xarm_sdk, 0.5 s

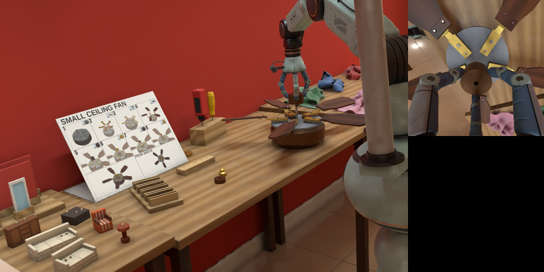R 536 -402 192, -2 1 -100, 61 -79 -2, 50, tips 0 -32 146, 29 16 146, -30 17 146. Base. Camera -493 1152 617, 68 -68 -29, -73 -68 -11
arm.set_servo_cartesian([536.5, -401.9, 192.3, -178.7, 0.4, 37.4])
arm.set_gripper_position(299)
arm.move_thumb(0.0, -32.2, 146.3)
arm.move_index(28.6, 16.2, 145.9)
arm.move_middle(-29.6, 16.7, 146.0)
base.move(0.0, 0.0, 0.0)

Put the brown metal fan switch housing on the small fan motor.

arm.set_servo_cartesian([537.1, -401.2, 184.9, -178.7, 0.3, 37.4])
arm.set_gripper_position(216)
arm.move_thumb(0.0, -30.4, 145.7)
arm.move_index(25.8, 15.2, 145.9)
arm.move_middle(-25.6, 14.8, 145.3)
base.move(-0.1, 0.0, 0.0)
